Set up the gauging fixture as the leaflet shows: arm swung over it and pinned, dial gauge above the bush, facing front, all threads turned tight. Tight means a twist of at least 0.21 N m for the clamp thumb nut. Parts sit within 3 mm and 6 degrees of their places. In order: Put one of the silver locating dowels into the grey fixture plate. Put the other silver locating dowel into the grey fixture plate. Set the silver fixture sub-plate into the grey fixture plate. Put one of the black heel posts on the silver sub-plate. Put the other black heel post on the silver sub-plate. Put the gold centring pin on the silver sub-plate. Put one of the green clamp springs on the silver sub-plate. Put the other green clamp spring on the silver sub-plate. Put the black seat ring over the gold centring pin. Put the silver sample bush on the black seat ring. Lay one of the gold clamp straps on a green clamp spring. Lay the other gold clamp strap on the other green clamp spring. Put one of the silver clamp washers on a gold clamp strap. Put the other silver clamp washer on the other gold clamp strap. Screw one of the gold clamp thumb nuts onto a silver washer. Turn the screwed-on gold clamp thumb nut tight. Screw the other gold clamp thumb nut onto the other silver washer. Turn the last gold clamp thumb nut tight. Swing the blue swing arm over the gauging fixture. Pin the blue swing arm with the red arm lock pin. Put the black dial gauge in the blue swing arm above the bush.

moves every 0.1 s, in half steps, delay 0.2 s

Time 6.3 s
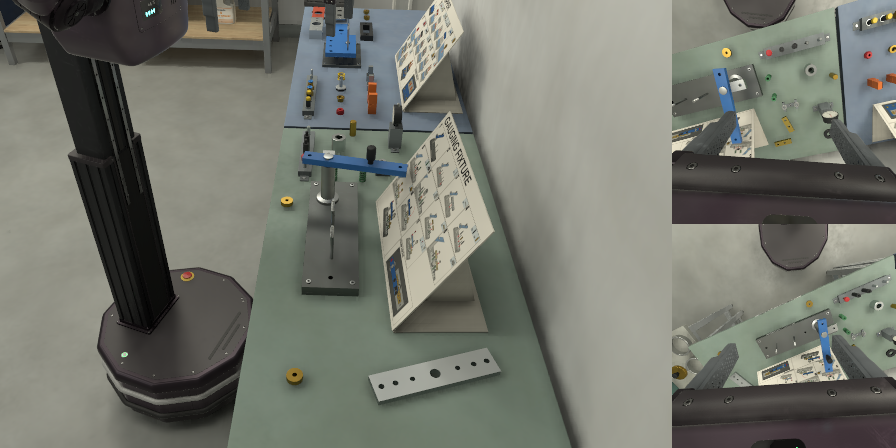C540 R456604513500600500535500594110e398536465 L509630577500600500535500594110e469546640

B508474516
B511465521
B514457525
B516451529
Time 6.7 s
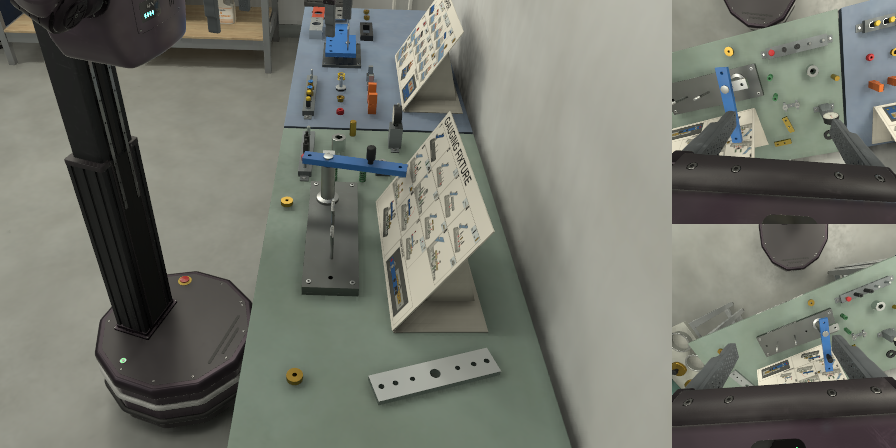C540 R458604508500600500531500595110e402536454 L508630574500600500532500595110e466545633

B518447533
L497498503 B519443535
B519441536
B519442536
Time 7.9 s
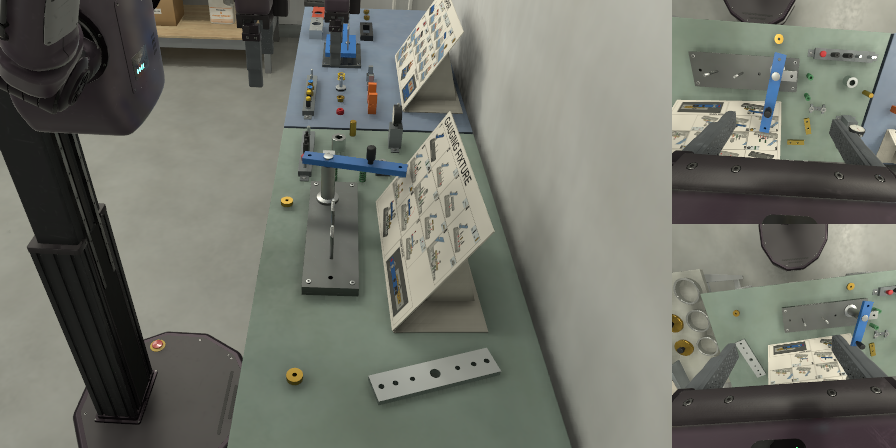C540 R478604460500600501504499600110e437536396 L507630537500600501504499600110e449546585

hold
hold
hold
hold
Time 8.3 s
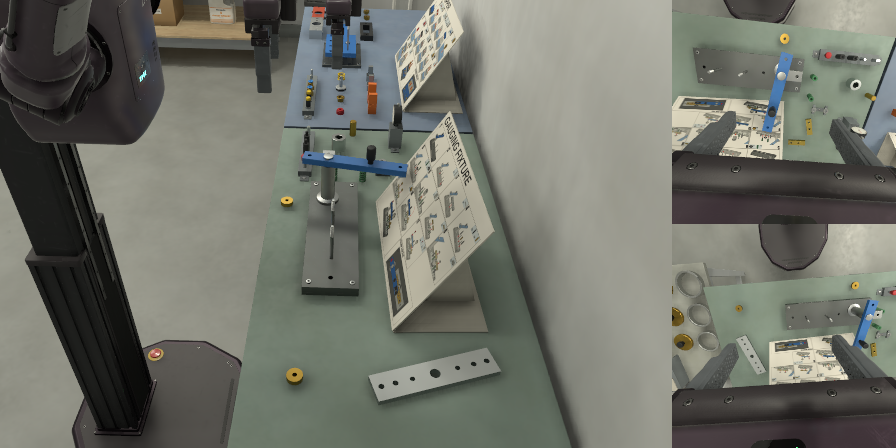C540 R479604458500600500502500600110e440536394 L507630536500600500502500600110e449546583

hold
hold
hold
hold
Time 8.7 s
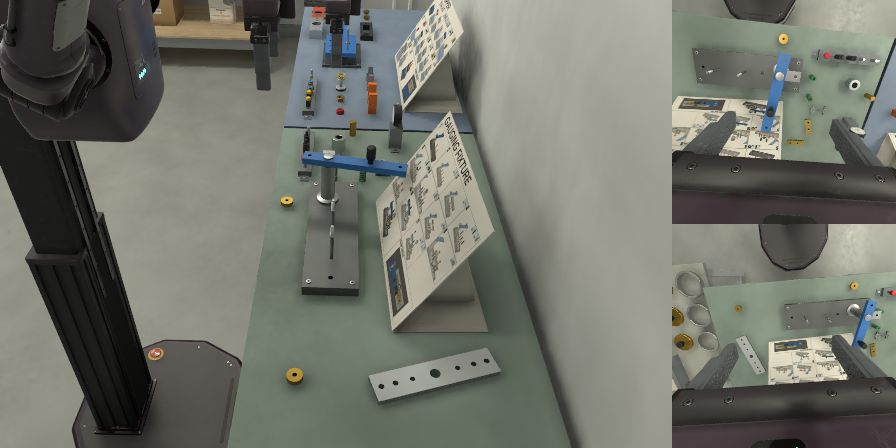C540 R479604458500600500502500600110e440536394 L507630536500600500502500600110e449545583

hold
hold
L498498504
L503498510500502497500
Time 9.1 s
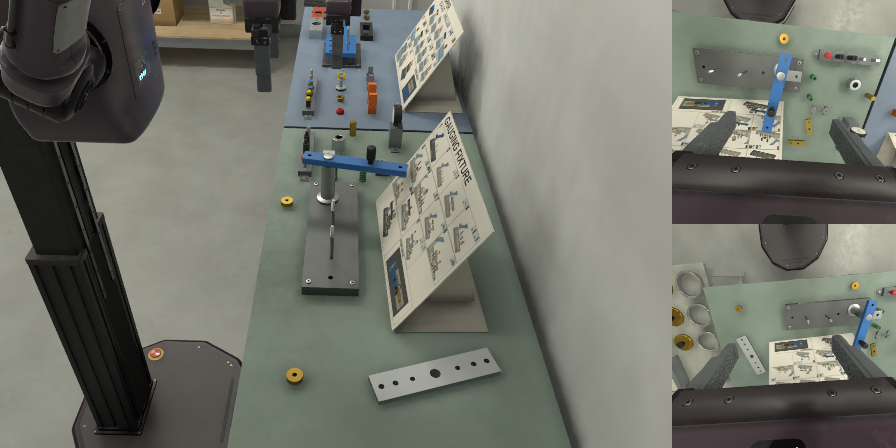C540 R479604458500600500502500600110e440536393 L507630536500600500502500600110e449545583

L508496522501504494500
L514492538502506493500
L518490556502508490500
L519490570501512489500
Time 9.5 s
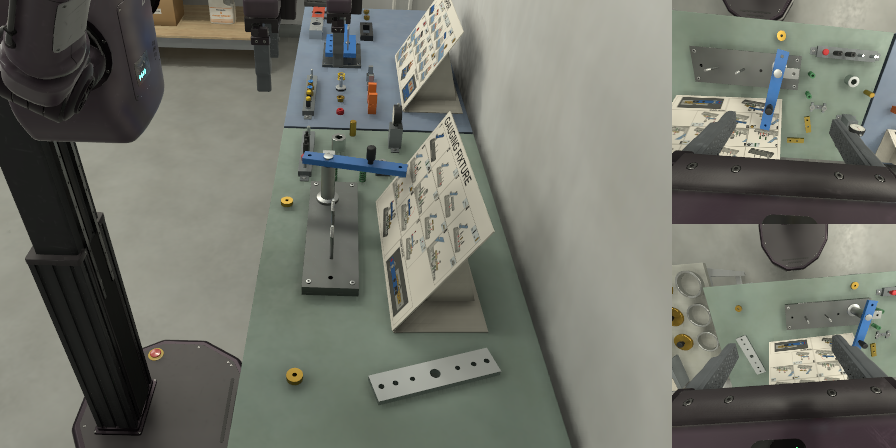C540 R479604458500600500502500600110e440536393 L508630540502600500504499600110e447546585

L521492584503514487500
L518494597507514486500
L515496605507516486500e465524542
L508500613508520488500e460532546
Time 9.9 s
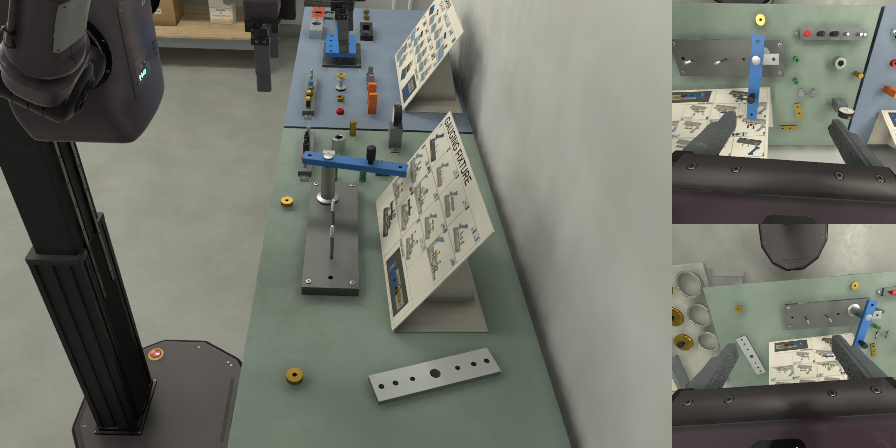C540 R479604458500600500502500600110e440536393 L513628557511599502513497599110e439548593

L499510621511522488500e458534546
L491520620512524490500e456538544
L482532616513526494500e456544542
L474544613516530497500e460554539
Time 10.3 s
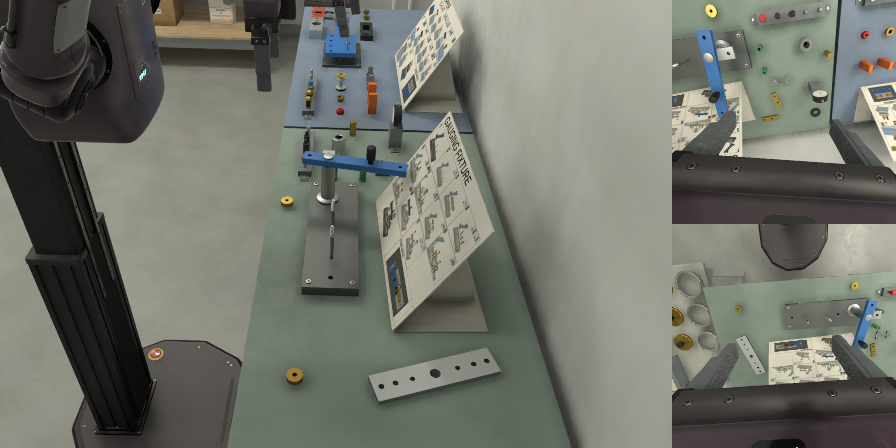C540 R479604458500600500502500600110e440536393 L515630583521598505528489595110e428556604

L468556602516532500500
L462568589513534503500
L459580573512538505500
L457590554512542508500e477574522
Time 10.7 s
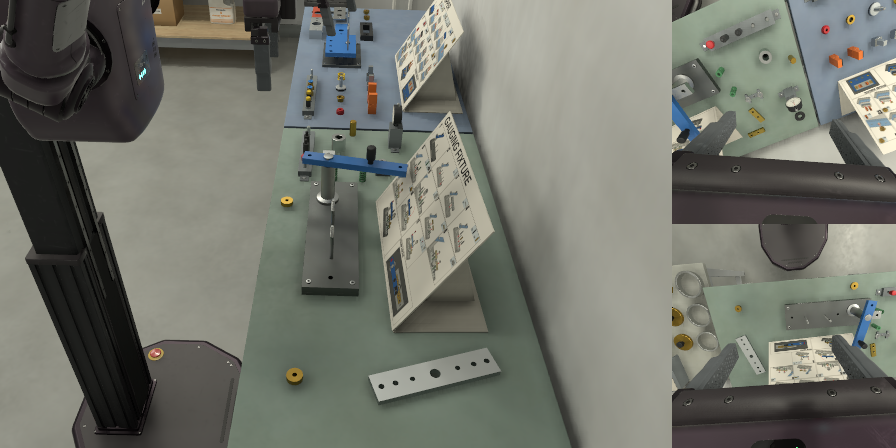C540 R479604458500600500502500600110e440536393 L509641607523597509549480585110e419570612

L458596537512544511500e483576517
L461600519509544511500e489578512
Re505498506 L464604504506546513500e494578505
Re503500503 L465606490503546513500e500580500
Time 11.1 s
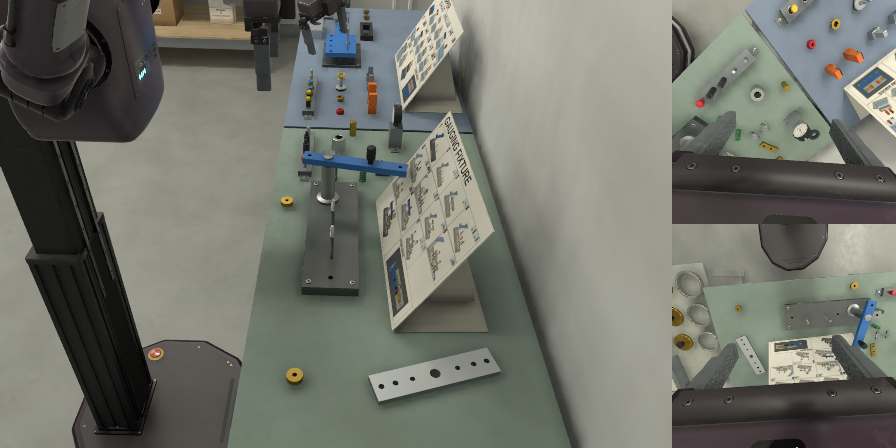C540 R479604458500600500502500600110e440536393 L501662618520598510575479563110e414588616

R497500497 L466608479503544513500e502582496
L473604471500544513500e512584490
L476600462499540514500e518582485
L481590459499534511500
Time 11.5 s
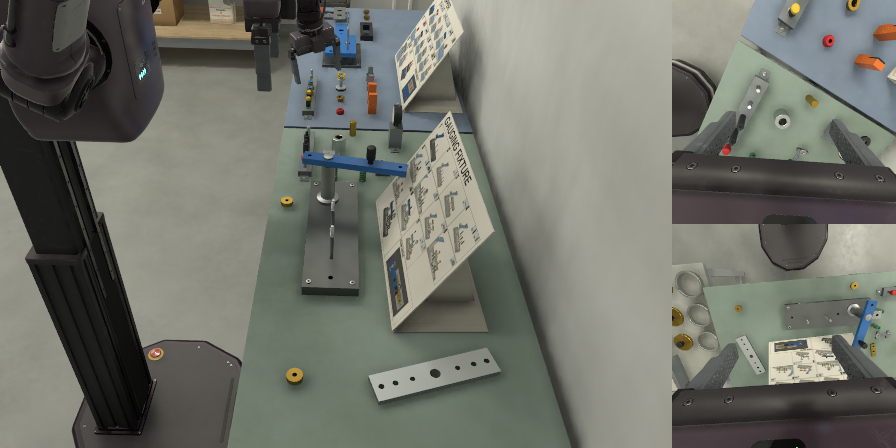C540 R479604458500600500502500600110e440536393 L495686615512599506594487533110e415604616

L482580460498530510500
L485566463496526508500
L486552467498520507500
L489538475499514506500
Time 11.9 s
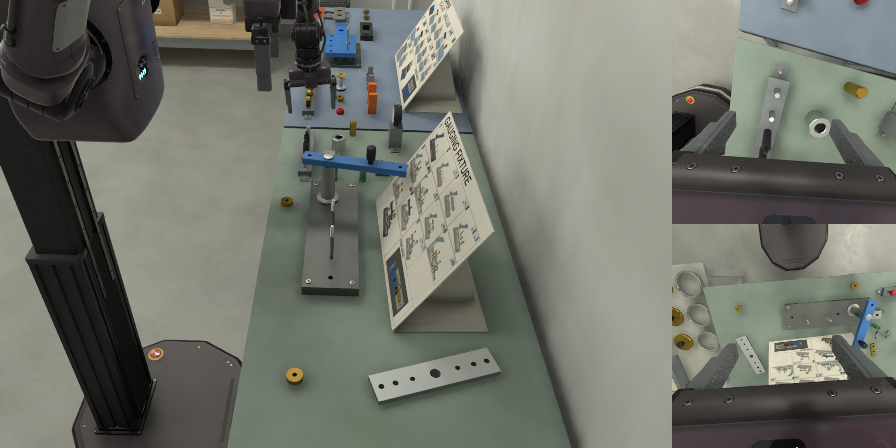C540 R479604458500600500502500600110e440536393 L491706607504600501600496508110e418617612

L493524482498510504500
L494510490
hold
hold
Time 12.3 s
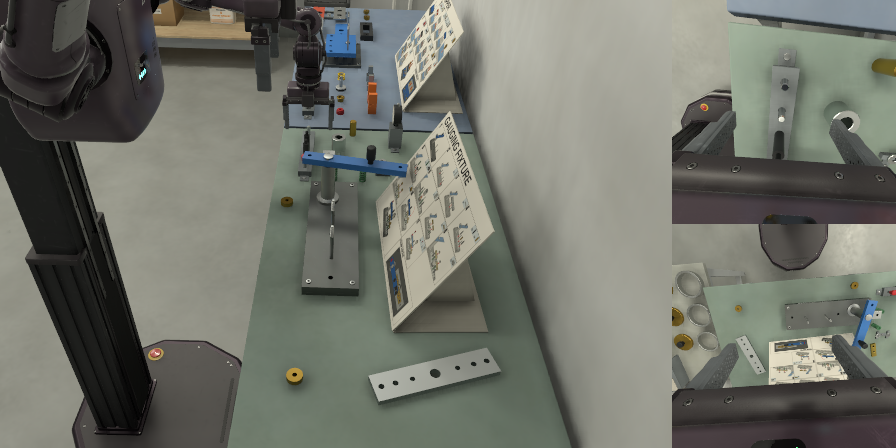C540 R479604458500600500502500600110e440536393 L490713603500600500600500497110e420622610

hold
L499498498
L499498498500500500460
L499498498500500500460
L497498497502500499460
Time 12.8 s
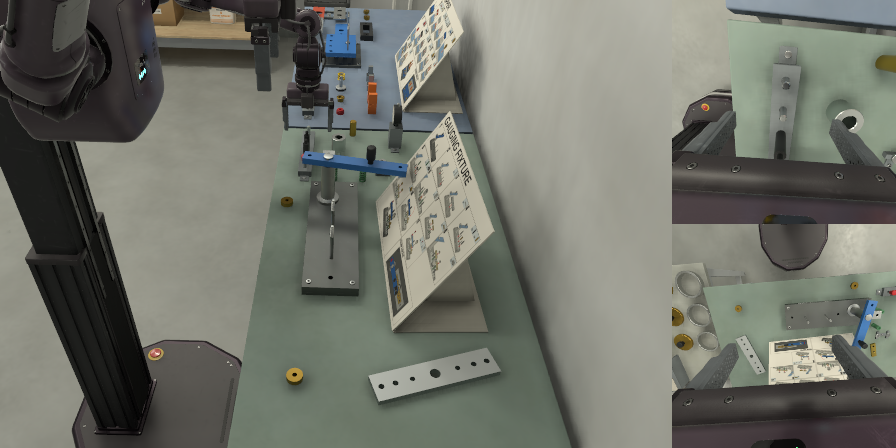C540 R479604458500600500502500600110e440536393 L490714603500600500600500497110e420622610

hold
L497496500500500500460
L497496500500500500460
L497498497500500500460
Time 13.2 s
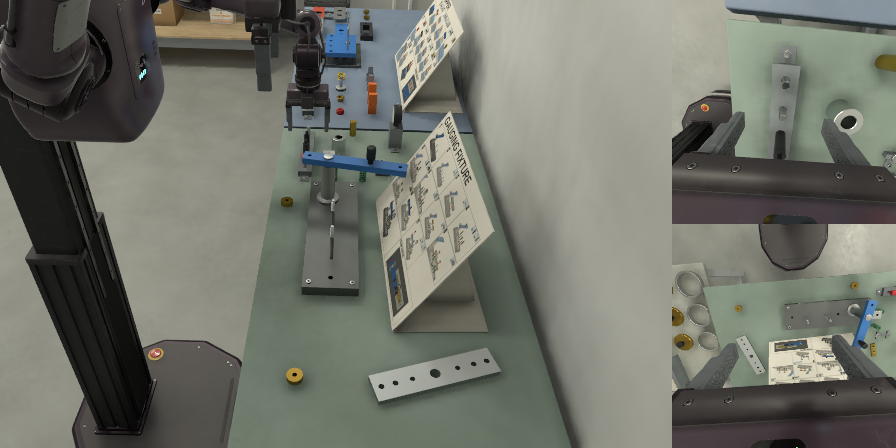C540 R479604458500600500502500600110e440536393 L490714603500600500600500497076e420622610

L497498497500500500470
hold
hold
L497502500
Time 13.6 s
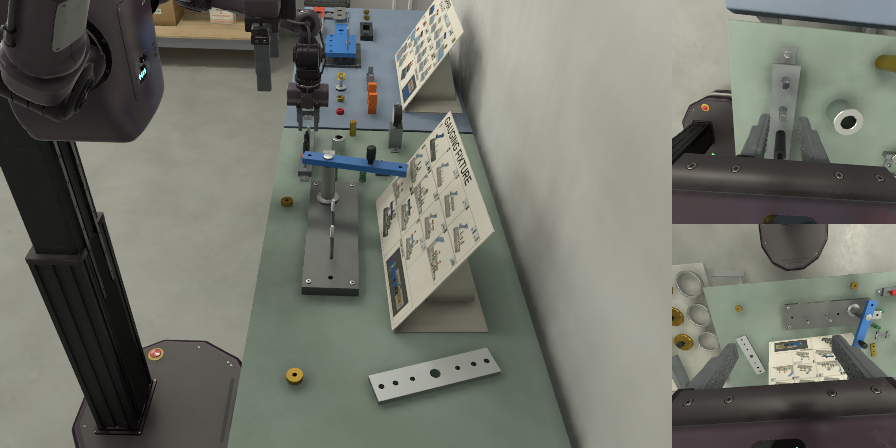C540 R479604458500600500502500600110e440536393 L490714602500600500600500497024e420622610

L496514498
L495522497
L496524495
L497520497502500499476
